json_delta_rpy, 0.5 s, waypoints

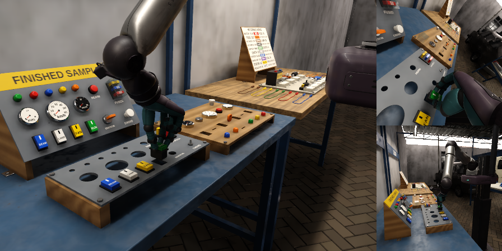R 473 192 64, 0 0 -100, 0 -100 0, 15, tips 15 31 124, 24 60 125, 7 61 125, -10 43 56, -22 41 51. Base. Camera 58 682 335, 53 -78 -33, -82 -57 4

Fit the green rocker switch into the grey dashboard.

{"arm": {"position": {"x": 0.3, "y": 0.0, "z": -4.2}, "rotation": {"roll": 0.2, "pitch": -0.1, "yaw": 0.1}, "grip": 0.00, "thumb": {"thumb_x": 4.3, "thumb_y": 29.1, "thumb_z": -12.1}, "index": {"index_x": -2.9, "index_y": -15.4, "index_z": -5.8}, "middle": {"middle_x": -0.8, "middle_y": -14.2, "middle_z": -6.4}, "ring": {"ring_x": -0.3, "ring_y": -0.5, "ring_z": 0.1}, "little": {"little_x": 0.7, "little_y": -0.9, "little_z": 0.8}}, "base": {"forward": 0.1, "left": 0.0, "turn_left": 0.0}}
